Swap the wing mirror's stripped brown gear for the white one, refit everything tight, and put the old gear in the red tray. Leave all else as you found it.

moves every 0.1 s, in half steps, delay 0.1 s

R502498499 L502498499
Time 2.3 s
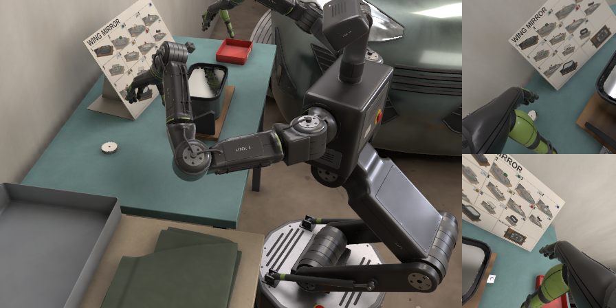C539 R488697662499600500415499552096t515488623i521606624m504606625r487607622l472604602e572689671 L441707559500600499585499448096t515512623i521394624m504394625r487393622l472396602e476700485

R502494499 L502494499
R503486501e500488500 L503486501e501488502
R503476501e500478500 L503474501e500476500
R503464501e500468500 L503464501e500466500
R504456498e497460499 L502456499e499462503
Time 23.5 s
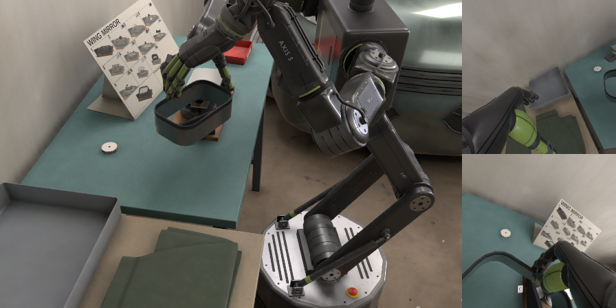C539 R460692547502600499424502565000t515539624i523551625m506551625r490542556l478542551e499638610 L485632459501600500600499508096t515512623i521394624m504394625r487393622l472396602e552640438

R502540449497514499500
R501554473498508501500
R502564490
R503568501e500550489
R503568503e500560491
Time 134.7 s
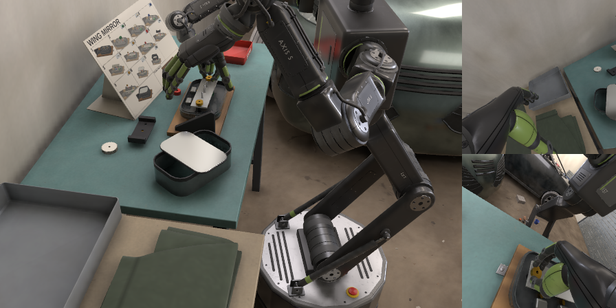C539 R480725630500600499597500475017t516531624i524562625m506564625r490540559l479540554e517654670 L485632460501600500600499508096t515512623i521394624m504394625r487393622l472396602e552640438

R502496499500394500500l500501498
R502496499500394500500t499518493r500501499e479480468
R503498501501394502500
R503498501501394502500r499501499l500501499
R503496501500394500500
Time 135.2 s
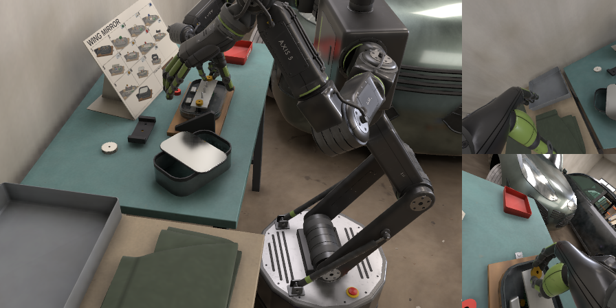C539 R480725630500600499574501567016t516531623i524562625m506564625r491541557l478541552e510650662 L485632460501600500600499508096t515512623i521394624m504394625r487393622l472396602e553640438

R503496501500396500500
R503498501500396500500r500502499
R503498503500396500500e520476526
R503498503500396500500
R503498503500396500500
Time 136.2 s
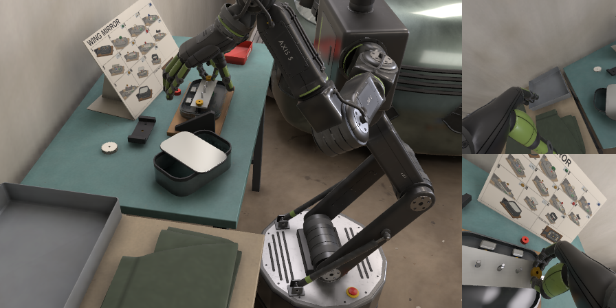C539 R480724630501600500410500544016t516531623i524562625m506564625r490543556l478542551e530647682 L485632460501600500600499508096t515512623i521394624m504394625r487393622l472396602e552640438

R502498505498404501500t500508498i499497499m500496498
R502498505497416499500t500499500i500501500m500501500
R502500504497426499500t500497500i500502500m500502500
R500498504496456502500t499495500i500503500m500504500
R500498504496486502500
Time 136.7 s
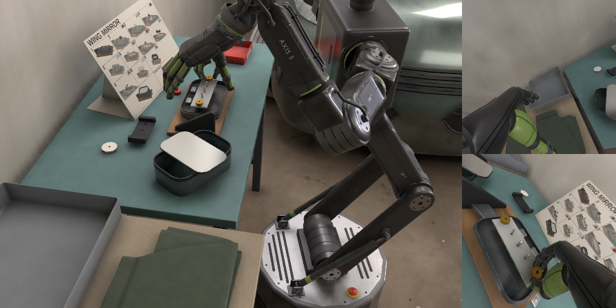C539 R481724630500600501406501466021t516529624i524564625m506566625r490543556l478542551e550650693 L485632460501600500600499508096t515512623i521394624m504394625r487393622l472396602e553639438

Ri500502500
Ri500502500r500499502l500499501
R502498499500506500500i500503500r500498504l500498504
R502500499502534499500t500499500m500501500r500496505l501497504e487510495 Le500502500
R501498502502566499500r500498506l501499505
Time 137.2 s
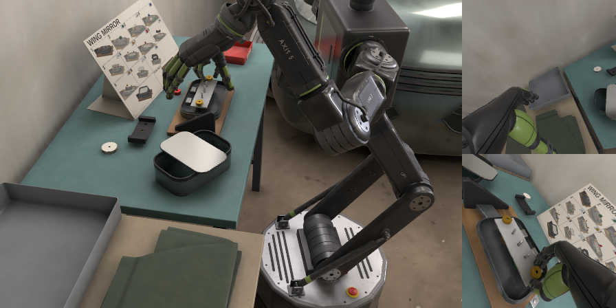C539 R481724630500600500405500468028t515526624i524568625m506569625r490542559l478540553e551650694 L485632460501600500600499508096t515512623i521394624m504394625r487393622l472396602e553639438

R500498500500586500500r500500504
R499496498501598502500r500501503l500500503
R499498498503604501500r500500502
R500498500502606499500r500500502l500500502
R500498500502606499500r500500502e409504433
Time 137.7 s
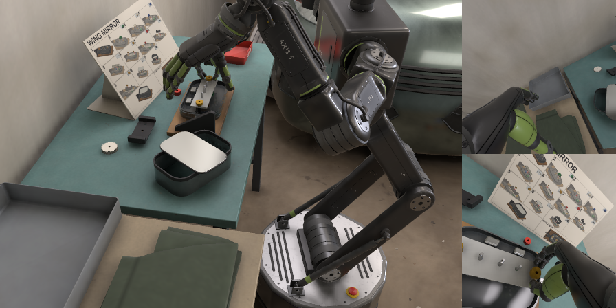C539 R480725630500600499414500550029t515525624i524569625m506569625r490540564l478539558e536652686 L485632460501600500600499508096t515512623i521394624m504394625r487393622l472396602e552639438

R502498499502604499500
R502496499504604498500e432504434
R503498501504606498500e440482433 Le498498501
R502498499504606498500e447460434 Le500496500
R500496500502606499500e459460442
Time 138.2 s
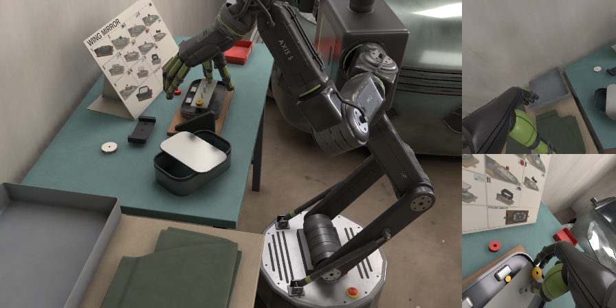C539 R480725630500600500493500600029t515525624i524569625m506569625r490541566l478539559e516652670 L485631460501600500600499508096t515512623i521394624m504394625r487393622l472396602e552640438

R501496502500606500500e472478457
R501496502500604500500
R501498502500604500500
R502498504500604500500
R502498504500604500500
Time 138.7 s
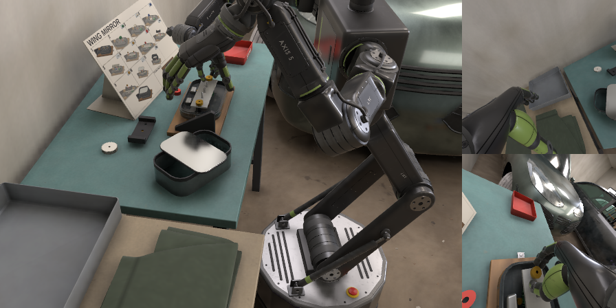C539 R480724630500600500580500560029t515525624i524569625m506569625r490541566l478539559e510649661 L485632460501600500600499508096t515512623i521394624m504394625r487393622l472396602e553639438

R502498504500604500500
R503500503500604500500e520510531
R503500503500604500500
R503498503500602500500t500503500i500496500m500496500
R503498503501602502500t500503500
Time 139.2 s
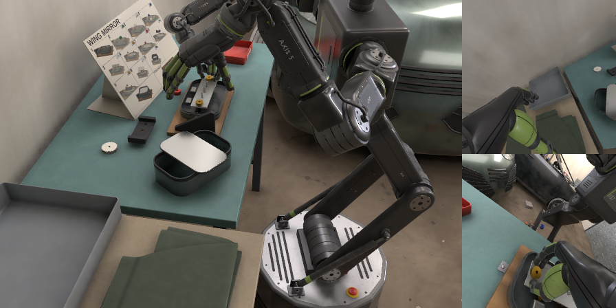C539 R480724630500600500595500467029t515525624i524569625m506569625r490541566l478539559e515653668 L485632460501600500600499508096t515512623i521394624m504394625r487393622l472396602e553639438

R503498503501604502500t500503500i500496500m500496500
R503498501500604500500t500502501i500496500m500496500
R503498501500580500500t500502501i500496500m500501500
R503498501499540503500t500503501i500501500m500501500e528494523
R502498499499510503500t499500500i499499500m500499500
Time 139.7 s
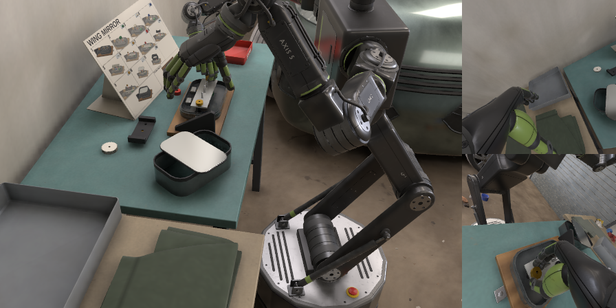C539 R480724630501600500539500408022t515528625i524564626m507566625r490541566l478539559e530654682 L486631460501600500600499508096t515512623i521394624m504394625r487393622l472396602e553639438

R502500499t500507498i499495499m500495499r500500499
Rt501512496i499492498m499492498r500500497l501500497
Rt501511497i499494498m500494498
R503498501500492500500t501514496i499493498m500494498r500500497
R500498500500456500500t501515496i499493498r500500497l501500498
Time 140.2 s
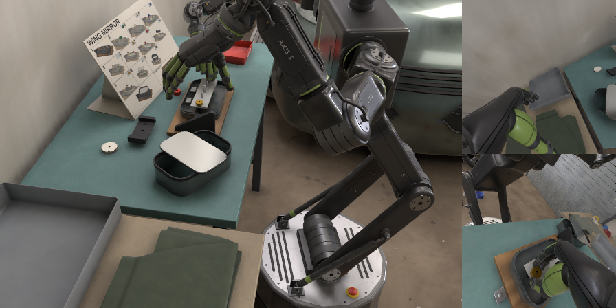C539 R480724630500600500538500407018t516530624i524563625m506564625r490540563l479539557e531653683 L485632460501600500600499508096t515512623i521394624m504394625r487393622l472396602e553639438

R500498500500418500500t501516495i499491498m499493497l501501498
R500498500500398500500m499492497r500500497l500500498
R502498499500394500500t501518494i498490497m499491496r500500497l500500498
R502498499500394500500t501520493i498489496m500490496l500500498e447492440
R502498499500396500500t501521493i498488496r500501497l500501498
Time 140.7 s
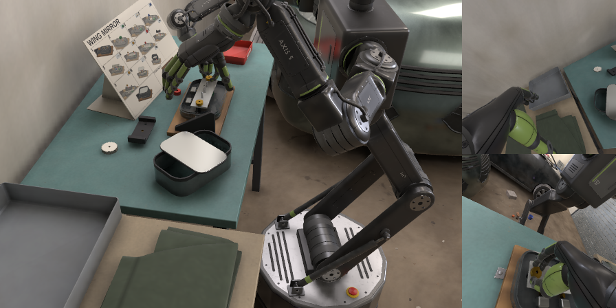C539 R480725630500600500593500462017t516531624i524563626m506563625r490540559l479540554e518654672 L485632460501600500600499508096t515512623i521394624m504394625r487393622l472396602e553639438

R502496499500394500500
R502496499500394500500l500501499
R503498501500394500500r499501499l500501499e484480474
R503498501498396501500
R503498501500396500500
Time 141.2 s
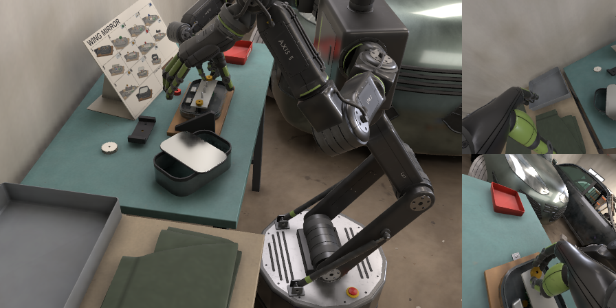C539 R480724630500600500583500556017t515530624i524563625m506563625r490542557l478541551e510651662 L485632460501600500600499508096t515512623i521394624m504394625r487393622l472396602e553640438

R501498502500396500500t501522492r500502499
R501498502500396500500
R503498503498396501500e515478520
R503498503497396499500
R502498504499396498500
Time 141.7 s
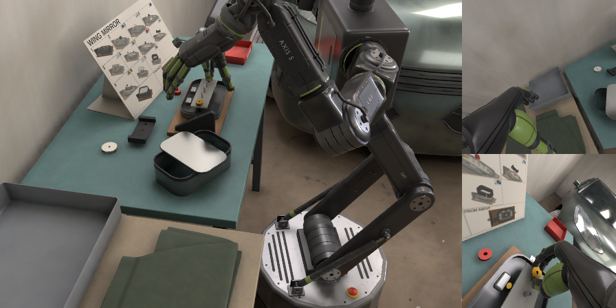C539 R480724630500600500499500600017t515530624i524562625m506563625r490543556l478542551e512645664 L485632459501600500600499508096t515512623i521394624m504394625r487393622l472396602e553639438

R503498503500396500500
R503498503498396501500e564512570
R502500504498396501500e583530584
R502500504498396501500e596534584
R502498504497396499500
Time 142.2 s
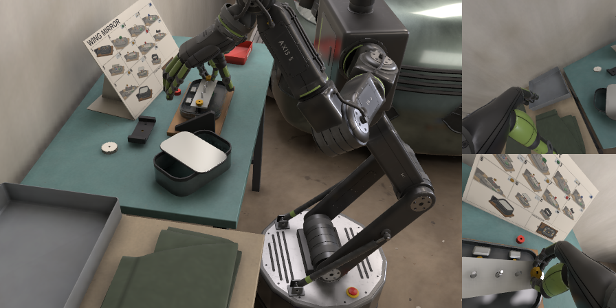C539 R480724630501600500412500547017t515530624i524562625m506563625r490543556l478542551e532648684 L485631460501600500600499508096t515512623i521394624m504394625r487393622l472396602e552640438

R502500504497398499500t501517495i498492497m500493497
R502500504496408502500t500506498i499497499m500498499
R502500504496418502500t500499500i500501500m500501500
R502498504498434501500t500497500i500503500m500503500
R500498504497464499500t500495500i500505500m500505500
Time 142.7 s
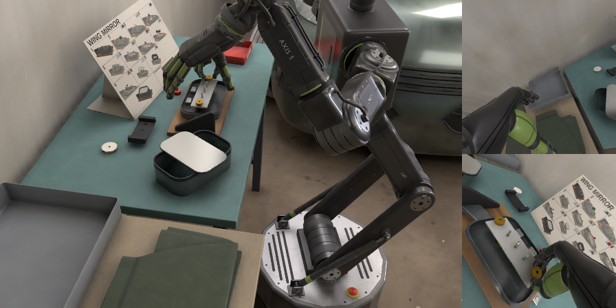C539 R481724630500600501404500473020t515529624i524564625m506564625r490543556l478542551e549650693 L485632460501600500600499508096t515512623i521394624m504394625r487393622l472396602e553640438

Rt500495500i500505500m500506500r500498504l500500503
R501500502498500501500t500497500m500503500r500499503l500499503
Rr500498507l501498506
Rr500499504
R502498499500514500500r500500504l500500503
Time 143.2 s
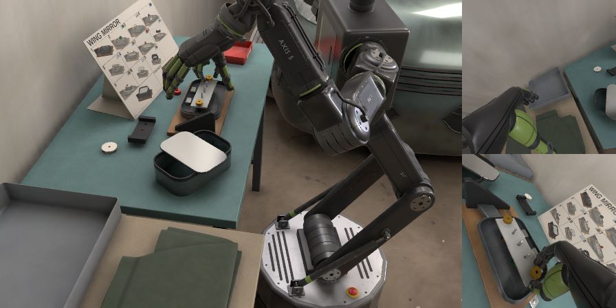C539 R480724630500600500407500463030t515524624i524570625m506569625r490541561l479540556e551650694 L485632460501600500600499508096t515512623i521394624m504394625r487393622l472396602e552640438

R502498499502546499500r500500502l500500502e482510495 Le500500500
R502496499502572499500r500500502
R502496499501590502500
R500496500501600502500r500499501l500500501
R499498498503604501500r500499501
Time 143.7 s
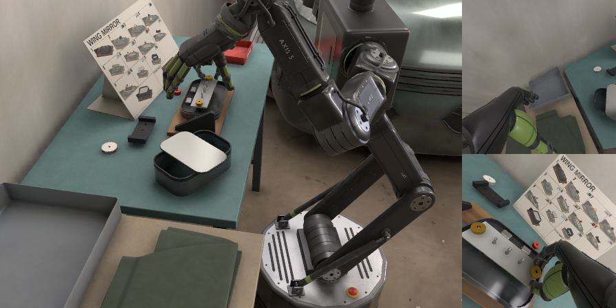C539 R481724630500600499402500519030t515524624i524570625m506569625r490541565l478540559e544651691 L485632460501600500600499508096t515512623i521394624m504394625r487393622l472396602e553639438

R499498498504606498500e401502434
R502498499502606499500r500500501
R502496499503606501500l501499500
R503498501504606498500e433498433
R503498501503604497500e441470432 Le500502500
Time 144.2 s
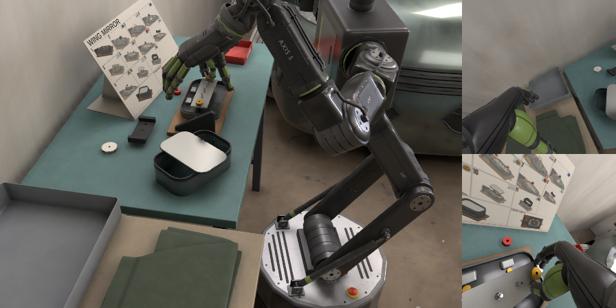C539 R480724630499600499462501592030t515524624i524570625m506569625r490540566l479539559e522654675 L485632460501600500600499508096t515512623i521394624m504394625r487393622l472396602e553639438

R502496499502604499500e454460440
R500496500502606499500e465476450
R501496502502606499500e477484462 Le496500502
R501498502500604500500
R501498502500604500500
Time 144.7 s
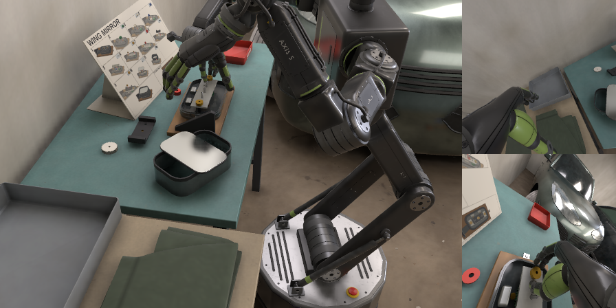C539 R480724630500600500555500583030t515524624i524570625m506569625r490540566l479539559e510647661 L485632460501600500600499508096t515512623i521394624m504394625r487393622l472396602e553639438

R502496504500604500500e502512504
R503500503500604500500
R501498502500604500500
R502500504500604500500
R503498503501604502500t500503500i500496500m500497500
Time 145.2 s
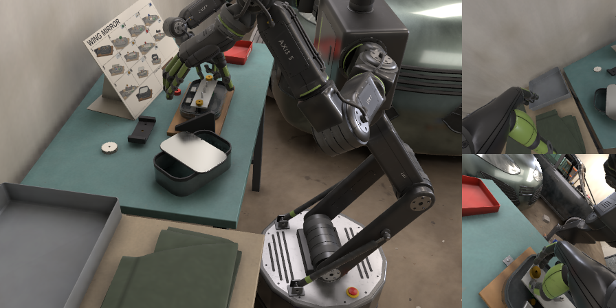C539 R480724630500600500600500490030t515524624i524570625m506569625r490540566l479539559e513652666 L485632460501600500600499508096t515512623i521394624m504394625r487393622l472396602e553640438

R503498503501604502500t500505500i500495500m500496500
R503498503500604500500i500495500m500496500
R505500502500602500500t500504500i500494500m500496500e559498559
R505498502501600502500t500504500i500494500m500496500
R503498501499568503500t500499500i500494500m500501500
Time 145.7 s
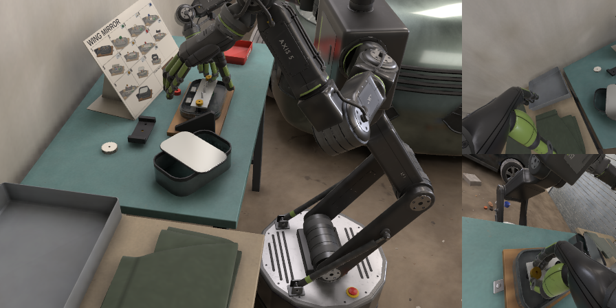C539 R480724630501600501556500417020t515529624i524563626m506565625r490540566l479539559e524653678 L485631460501600500600499508096t515512623i521394624m504394625r487393622l472396602e553639438

R503498501498528501500t501505499i499497499m500497499
Rt502514496i498494497m500493497r500500497l500501498
Rt502517495i498494497m500492497l501500497
R500498500501496502500t502516495i498492497m500491497r500500497l501500497
R500498500501464502500t502517495i498490497m499491497r500500497l501500497
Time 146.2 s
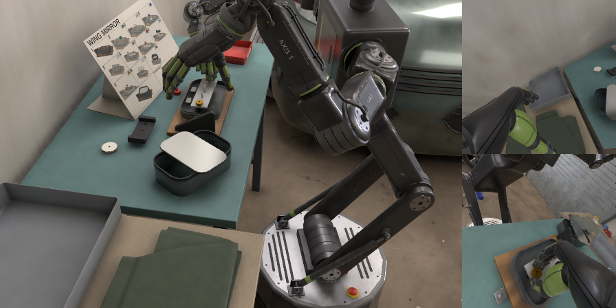C539 R481724630501600500537499407017t515531624i524562625m506564625r490540563l479539557e531653683 L485632460501600500600499508096t515512623i521394624m504394625r487393622l472396602e553639438

R500498500499424503500t502519494i498489497m499489496r500500497
R500498500498400501500t502521493i498488496r500500497l500500498
R500498500500394500500t501521493r500500497l500500498e435496437
R502498499500394500500l500500498
R502498499500394500500t500521493r500501497l500501498
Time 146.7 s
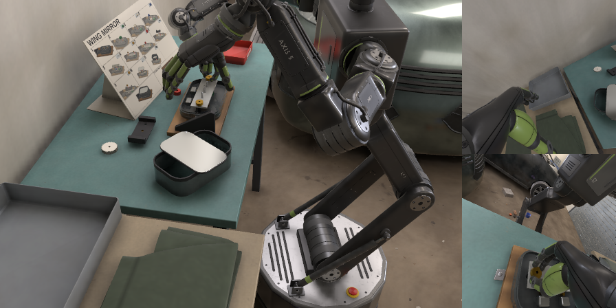C539 R480724630500600499591500458016t517531624i524562625m505563625r490540559l479539554e519653673 L485632460501600500600499508096t515512623i521394624m504394625r487393622l472396602e553639438

R502498499500394500500
R502498499500394500500e470482456
R502498499500394500500
R502498499500394500500t499521492r499501499l500501499
R502498499500394500500
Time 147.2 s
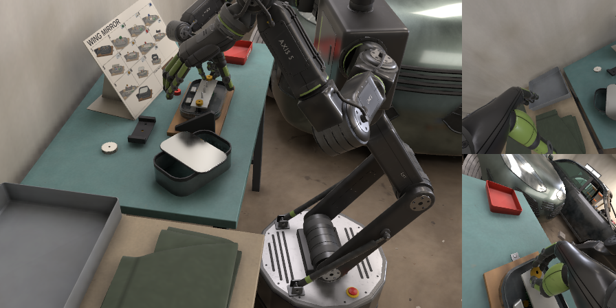C539 R480724630500600499585500552016t517531624i524561625m505563625r490541557l479540552e511649662 L485632460501600500600499508096t515512623i521394624m504394625r487393622l472396602e553639438

R503498501500394500500
R503498501500394500500r500502499l500501500
R503498501500394500500e515474520
R503498503500394500500
R503498503498396501500
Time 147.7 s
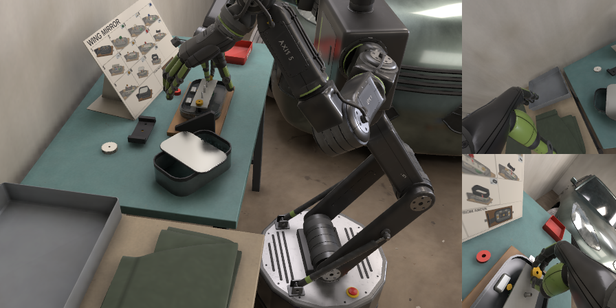C539 R480724630500600500503500600016t515531624i524561625m505563625r490543556l478542551e512645663 L485632460501600500600499508096t515512623i521394624m504394625r487393622l472396602e553640438

R503498503498396501500
R505498502498396501500e559510568
R503496503498396501500e576526578
R503496503498396501500e594534583
R504496505498396501500
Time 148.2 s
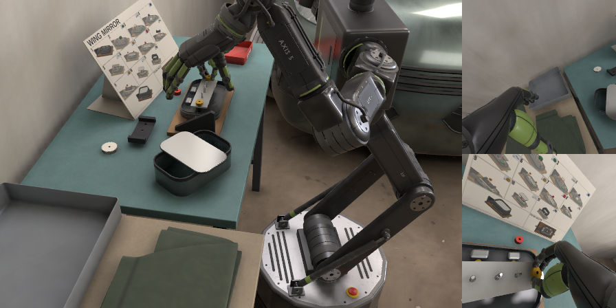C539 R480724629501600500414501550016t515531624i524561625m505563625r490543556l478542551e531646683 L485632460501600500600499508096t515512623i521394624m504394625r487393622l472396602e553640438

R502496505498396501500
R502496504498404501500
R502496504498416501500
R502496504498430501500
R499496503496458502500
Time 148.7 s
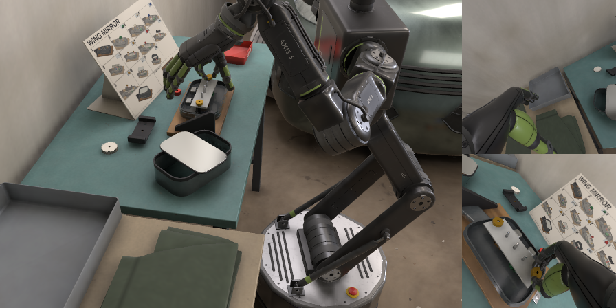C539 R481723630500600501403501475016t514532624i525561625m505564625r490543556l478542551e548649692 L485632460501600500600499508096t515512623i521394624m504394625r487393622l472396602e553639438

Rt501520493m500488495
hold
hold
R501480502
R501462502
